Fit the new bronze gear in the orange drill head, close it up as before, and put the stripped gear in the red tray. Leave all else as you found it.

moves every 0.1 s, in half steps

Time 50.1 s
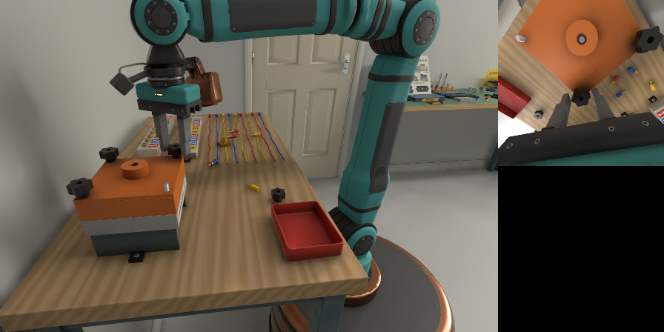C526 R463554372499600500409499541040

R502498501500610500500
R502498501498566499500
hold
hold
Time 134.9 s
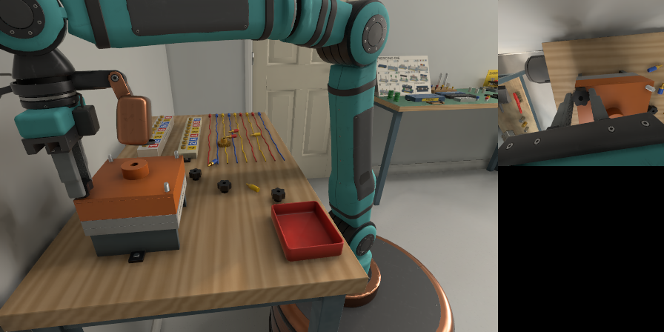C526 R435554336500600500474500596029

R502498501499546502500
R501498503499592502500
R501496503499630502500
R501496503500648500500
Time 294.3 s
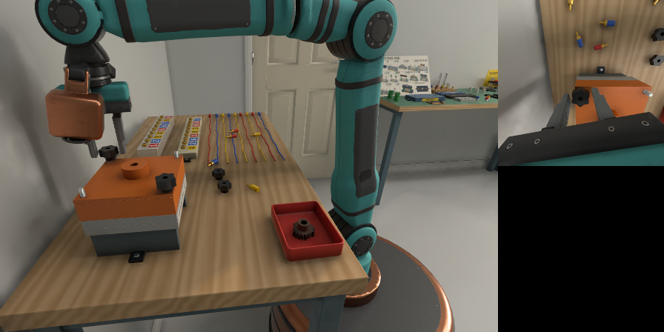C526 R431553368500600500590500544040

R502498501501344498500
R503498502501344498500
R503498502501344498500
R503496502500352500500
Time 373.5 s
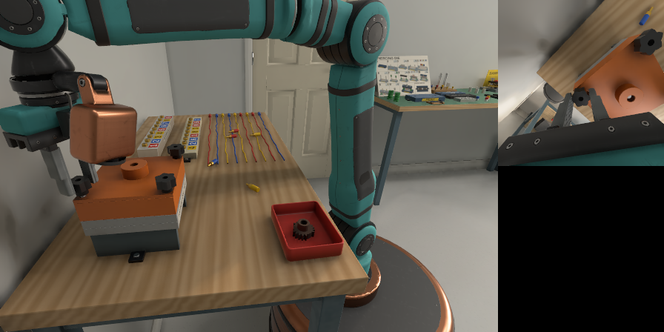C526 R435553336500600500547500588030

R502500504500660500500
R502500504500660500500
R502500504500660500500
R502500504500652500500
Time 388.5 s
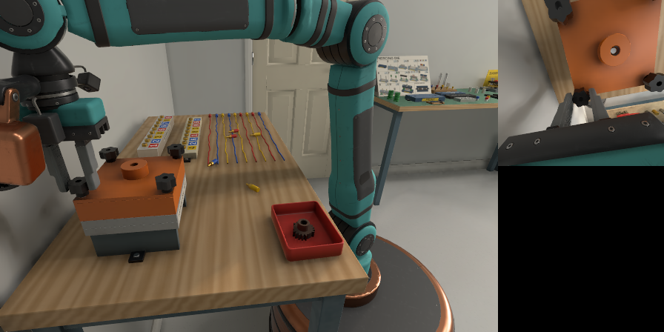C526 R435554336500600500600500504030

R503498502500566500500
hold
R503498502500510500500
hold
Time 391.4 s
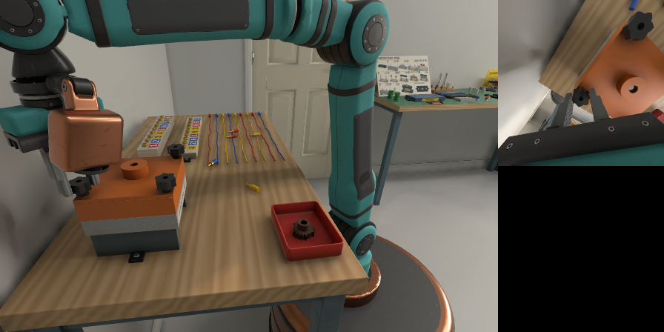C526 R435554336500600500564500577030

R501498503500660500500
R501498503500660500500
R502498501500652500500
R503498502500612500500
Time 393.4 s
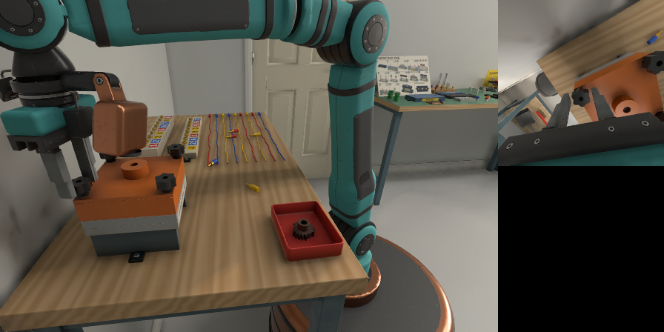C526 R435554336500600499502501600040

R503498502502432501500
hold
hold
hold
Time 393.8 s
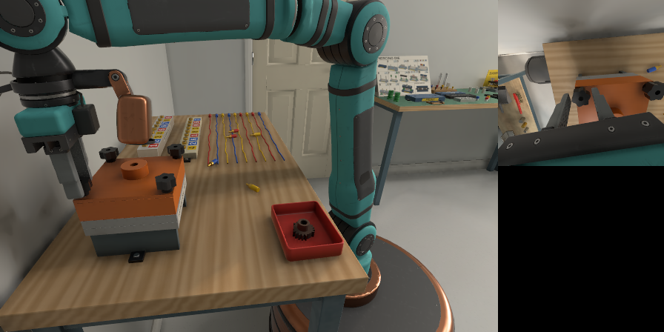C526 R435554336500600500473500596040

hold
R502496501500548500460
R502496501500594500500
R502498501500636500500
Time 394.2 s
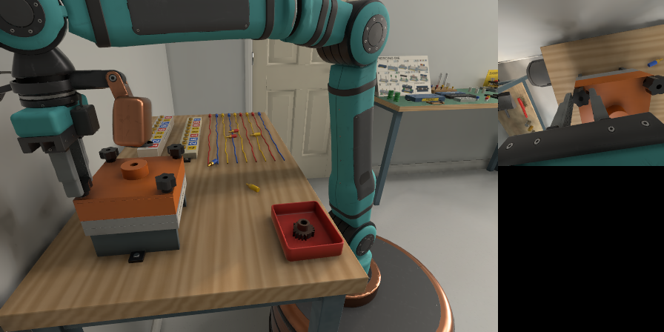C526 R435554336500600500489500599030

R502498501500652500500
R502498501500656500500
R502498501500658500500
R502498501500660500500
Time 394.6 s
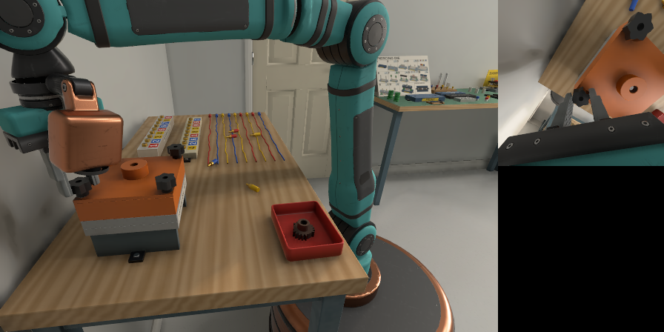C526 R435554336500600500556500583030

R502498501500660500500
R502498501500660500500
R502498501499652502500
R502498501499612502500
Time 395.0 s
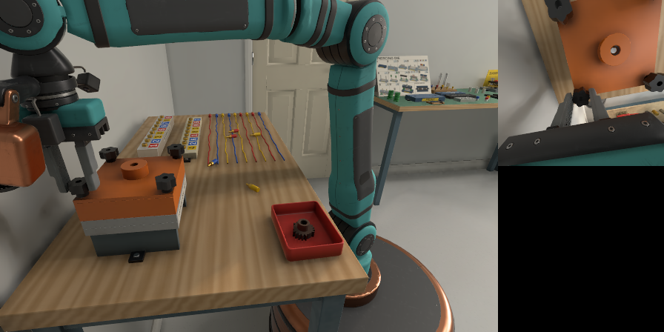C526 R435554336500600500600500504030

R503498502499568502500
hold
hold
hold
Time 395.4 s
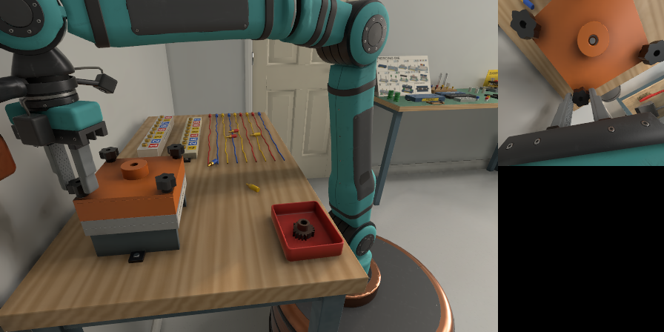C526 R435554336500600500597500475030

hold
R502498501500454500510
R502498501500406500500
R502498501500364500500
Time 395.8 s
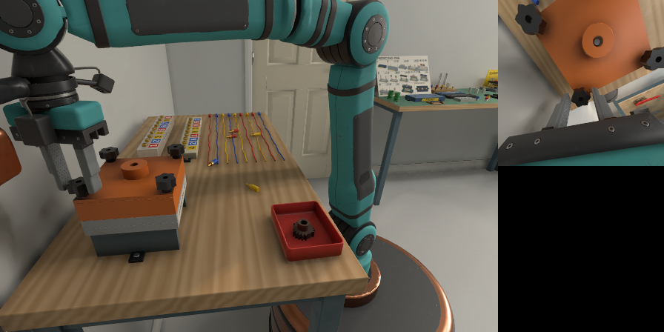C526 R435554336500600500600500491040

R502496501500348500500
R503496502500344500500
R502496504500342500500
R502496504500340500500
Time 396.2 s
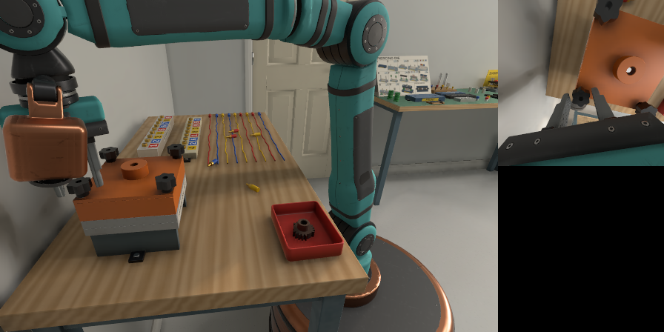C526 R435554336500600500582500557040

R501496503500340500500
R502496501500340500500
R502496501500348500500
R502498501500388500500
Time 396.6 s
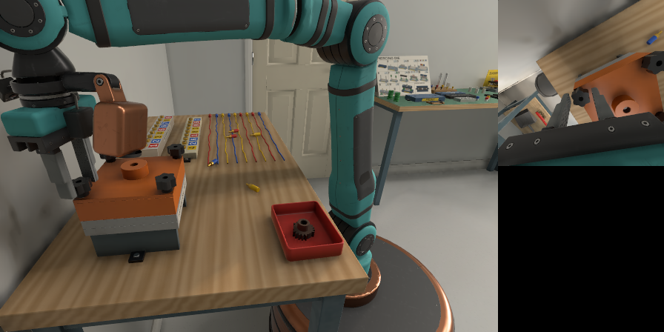C526 R435554336500600500502500600040

R503498502500432500500
hold
hold
hold
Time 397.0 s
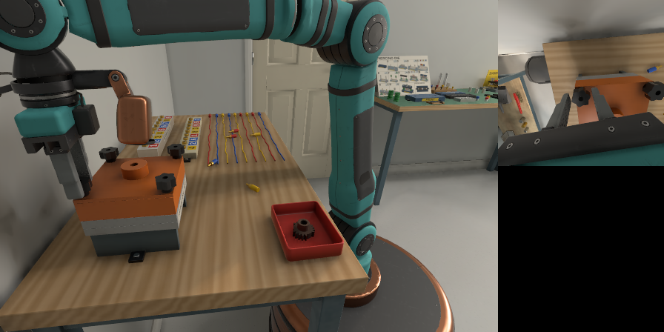C526 R435554336500600500473500596040

R502496501
R502496501500508500460
R502496501500548500500
R502498501500592500500
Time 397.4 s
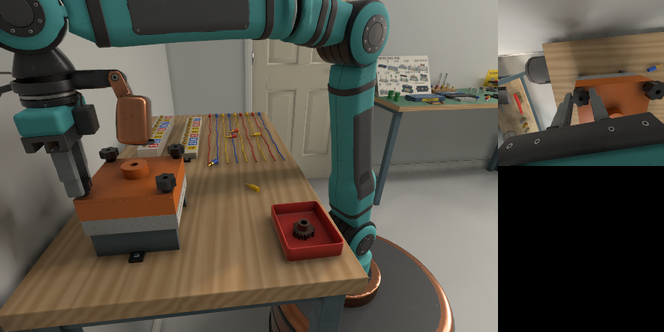C526 R435554336500600500478500597030

R502498501500632500500
R502498501500650500500
R502498501500656500500
R502498501500658500500
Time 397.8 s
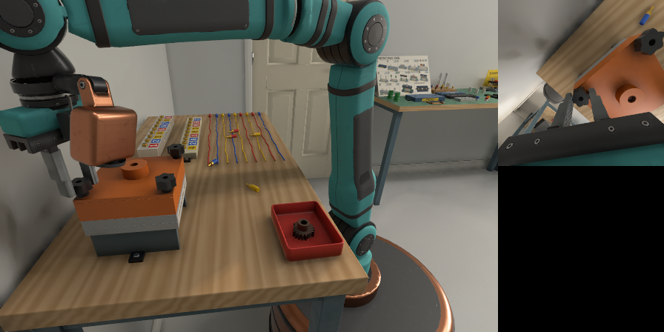C526 R435554336500600500547500588030

R502498501500660500500
R502498501500660500500
R502498501500660500500
R502498501500652500500
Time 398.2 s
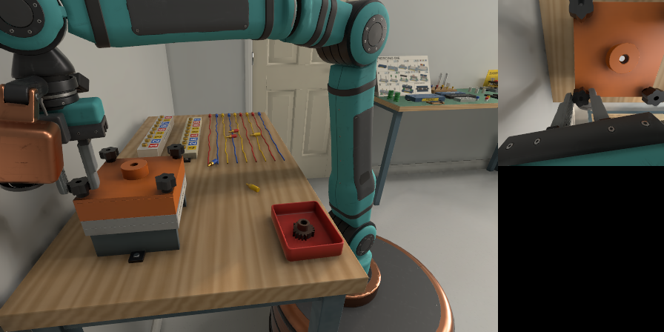C526 R435554336500600500597500524030

R502498501500612500500
R502498501500568500500
hold
hold
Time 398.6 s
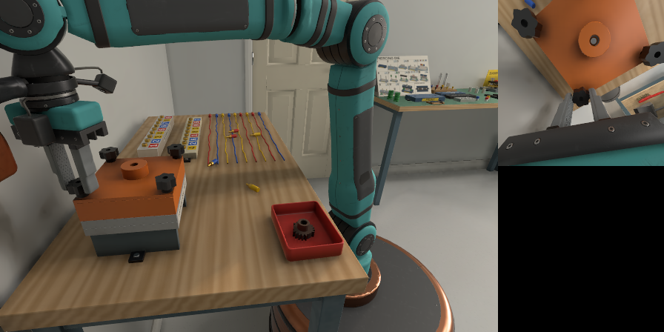C526 R435554336500600500597500476030

hold
hold
R502498501500452500510
R502498501500406500500
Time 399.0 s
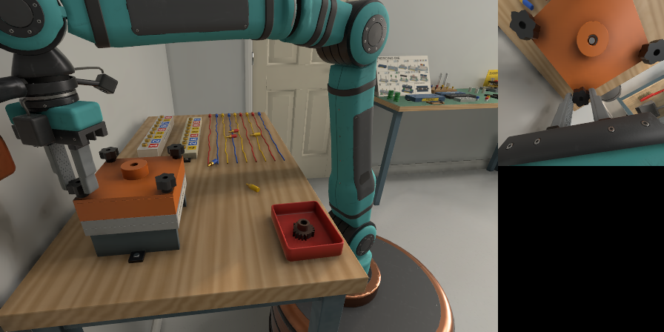C526 R435554336500600500597500477031

R502498501500364500500
R503496502500348500500
R502496504500342500500
R502496504500342500500
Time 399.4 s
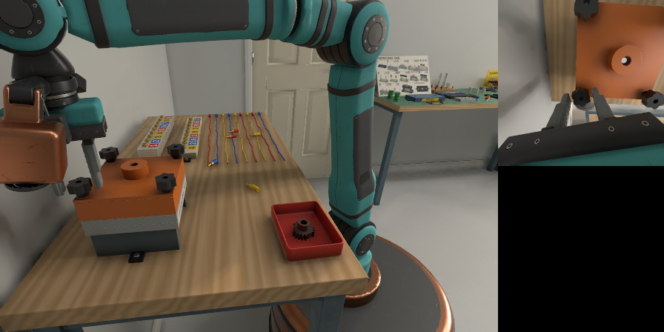C526 R435554336500600500592500539040

R501498503500340500500
R502496501500340500500
R502496501500340500500
R502496501500348500500
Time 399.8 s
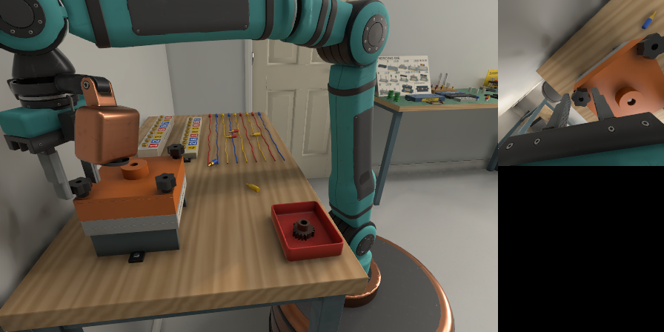C526 R435554336500600500523500597040

R502498501500388500500
R503498502501432498500
hold
hold
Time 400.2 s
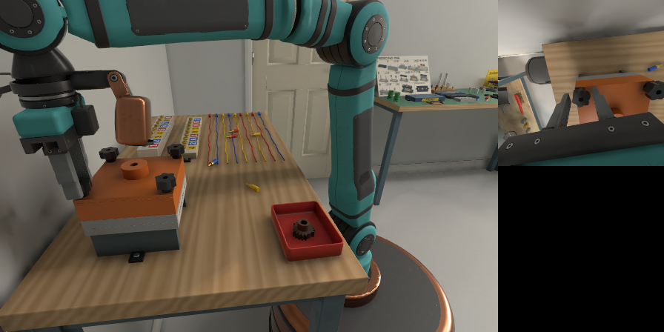C526 R435554336500600500474500597040

hold
R502496501
R502496501499508502460
R502496501499548502500
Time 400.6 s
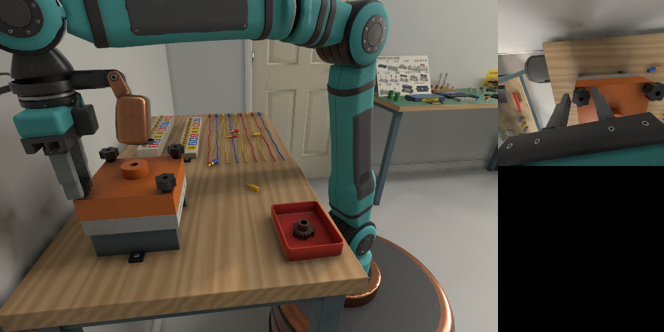C526 R435554336500600500473500596040

R502498501499592502500
R503498502500632500500
R503498502500650500500
R503498502500656500500
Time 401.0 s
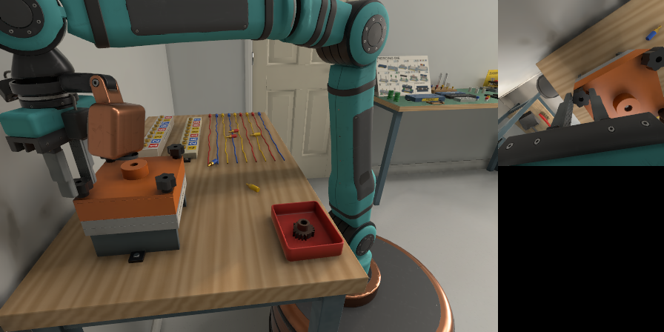C526 R435554336500600500528500596030

R502498501500658500500
R502498501500660500500
R502498501500660500500
R502498501500660500500
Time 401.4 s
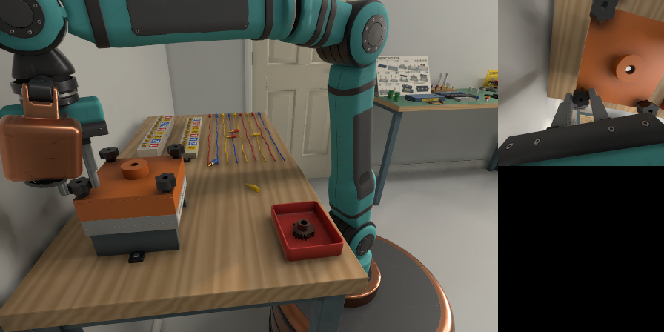C526 R435554336500600500590500544030

R502498501500652500500
R502498501500612500500
R502498501500568500500
hold
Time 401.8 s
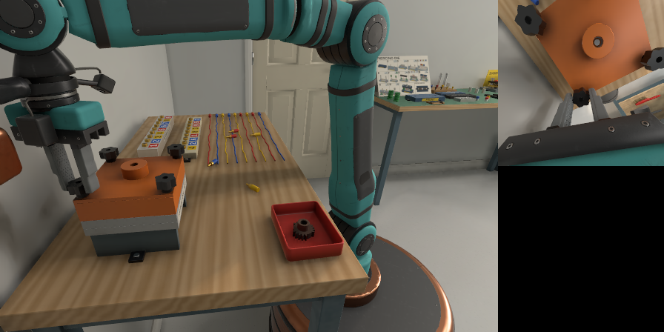C526 R435554336500600500598500479030

hold
hold
hold
R500496500500452500510
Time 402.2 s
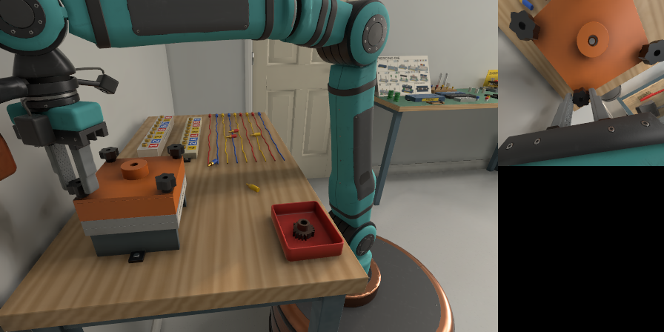C526 R435554336500600500597500474030

R500496500500406500500
R502496501500364500500
R503496502500348500500
R503496502500342500500
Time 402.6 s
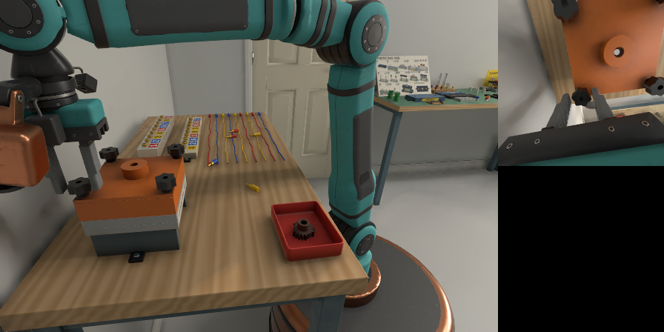C526 R435554336500600500596500529040

R502498501500342500500
R502498501500340500500
R502498501500340500500
R503496502500340500500
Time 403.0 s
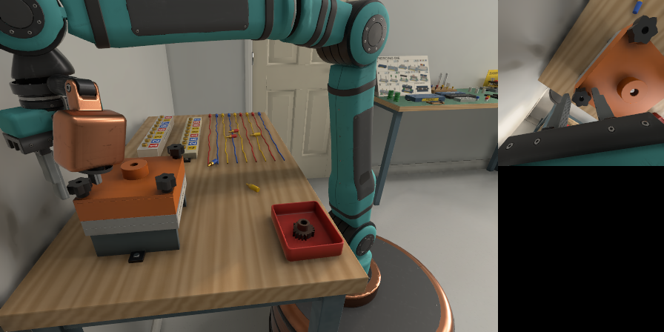C526 R435554336500600500542500591040

R503496502500348500500
R503496502500388500500
R502496501500434500500
hold
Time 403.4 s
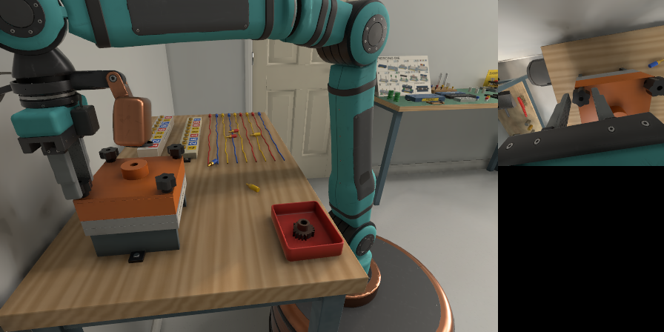C526 R435554336500600500477500597040

hold
hold
hold
R503498502500546500460
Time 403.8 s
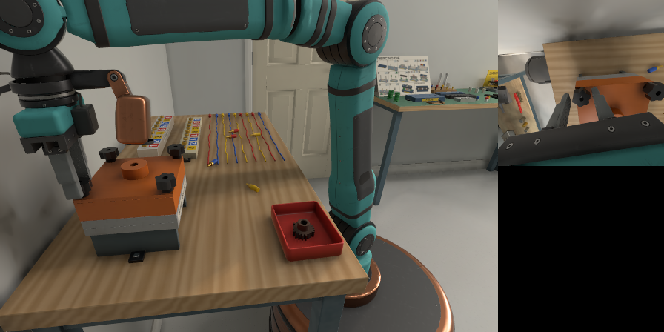C526 R435554336500600500474500597039

R503498502500592500500
R503498502500634500500
R503498502500652500500
R503498502500658500500
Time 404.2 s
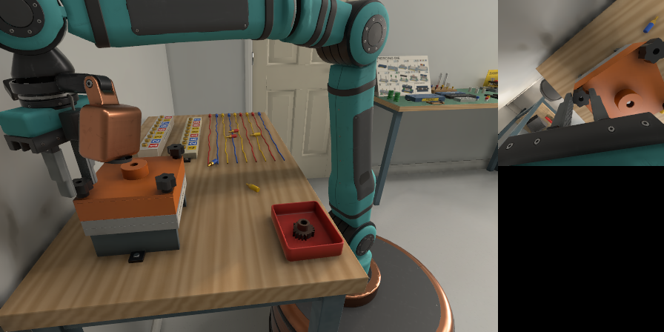C526 R435554336500600500538500593030

R503500502500658500500
R503500502500658500500
R503500502500658500500
R503500502500660500500
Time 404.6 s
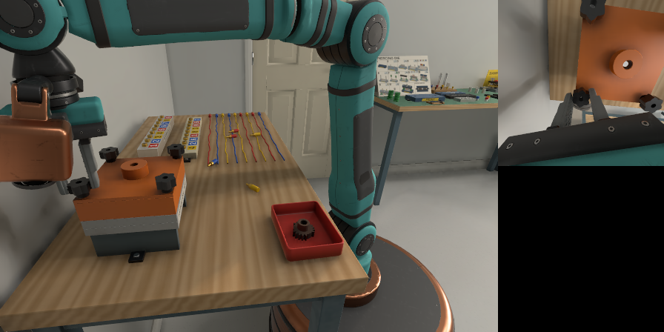C526 R435554336500600500590500544030

R502500501500652500500
R502500501500614500500
R502500501500568500500
hold
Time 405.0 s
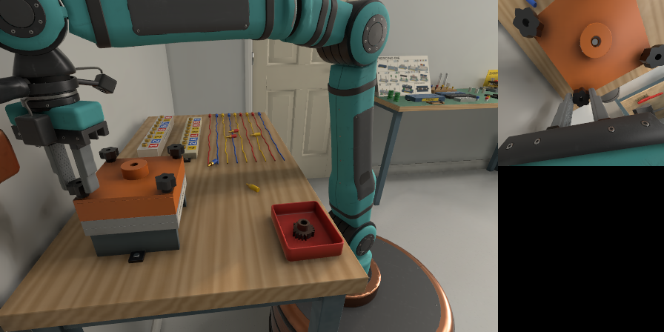C526 R435554336500600500597500477030

hold
hold
hold
R502498501
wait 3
R502498501500454500510
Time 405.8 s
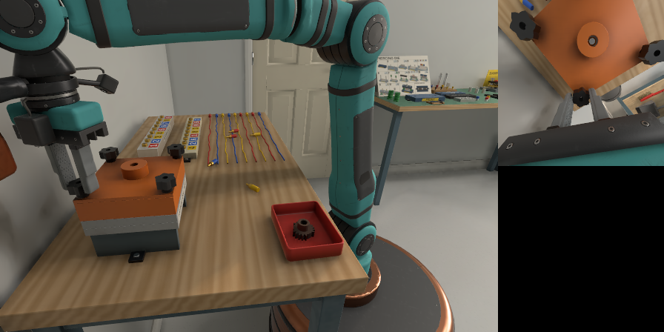C526 R435554336500600500597500474030

R502500501500410500500
R502500501500370500500
R502498501500352500500
R503496502500344500500
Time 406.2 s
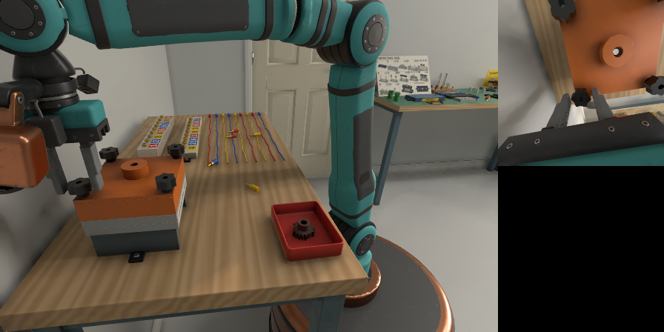C526 R435554336500600500596500527040

R502496501500342500500
R502496501500340500500
R502496501500340500500
R502496501500340500500
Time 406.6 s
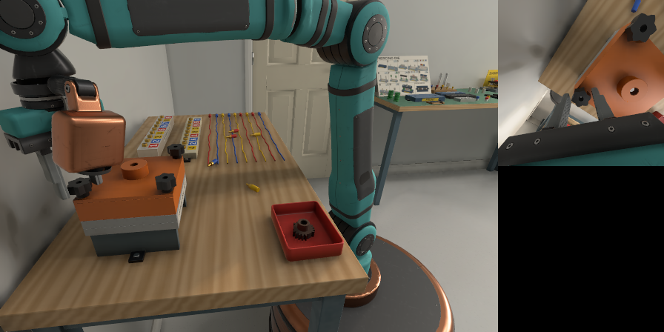C526 R435554336500600500554500584040

R503498502500346500500
R503498502500382500500
hold
hold
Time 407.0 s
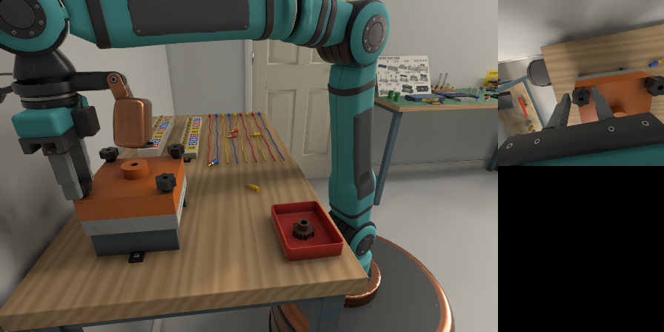C526 R435554336500600499478500597040

hold
hold
hold
R501496503500546500460
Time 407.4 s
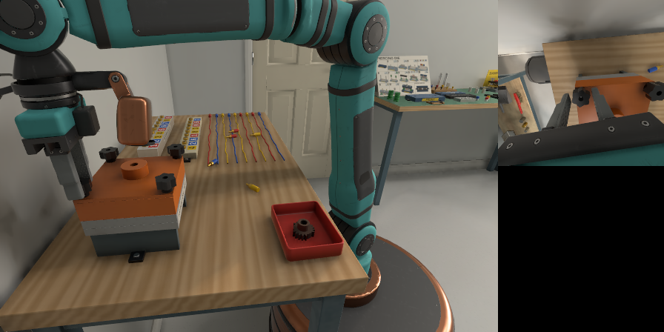C526 R435554336500600500474500597040

R501496503500592500500
R501496503500634500500
R501496503500652500500
R501496503500658500500
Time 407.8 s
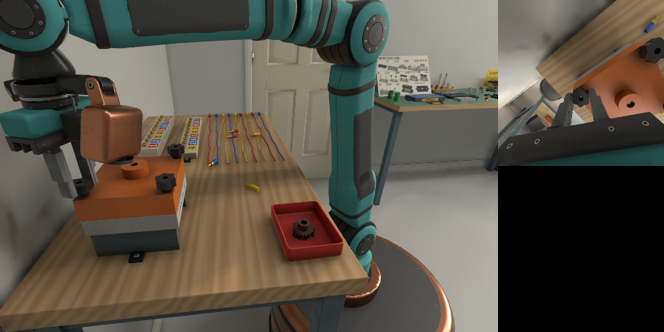C526 R435554336500600500537500593029

R501496503500660500500
R501496503500660500500
R501496503500660500500
R502496504500660500500
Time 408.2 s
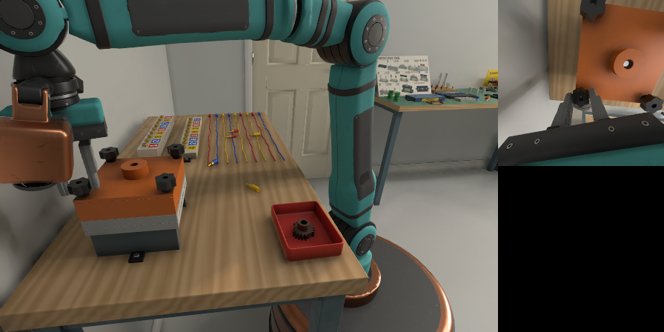C526 R435554336500600500590500544029

R502496504500652500500
R502496504500614500500
R502496504500570500500
hold
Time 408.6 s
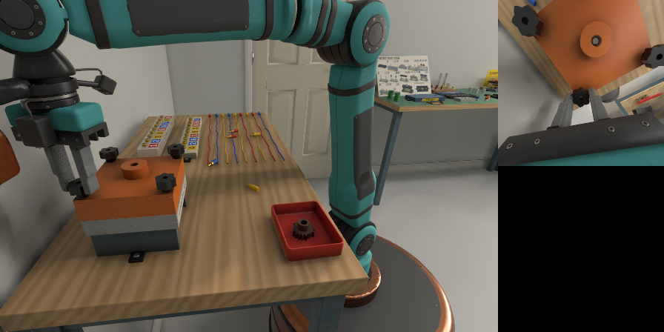C526 R435554336500600500597500478029

hold
hold
hold
R503496502
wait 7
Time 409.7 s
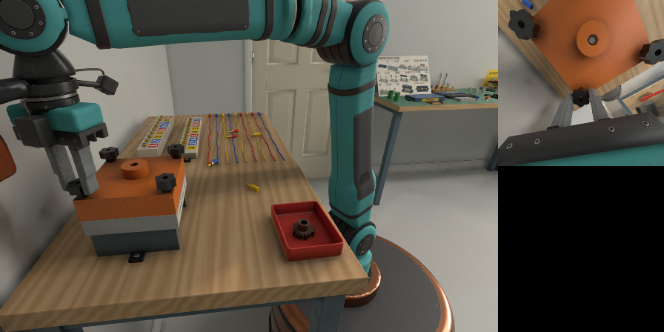C526 R435554336500600500597500474029

R503496502500492500511
R503496502500456500500
R503496502500416500500
R501498503500378500500
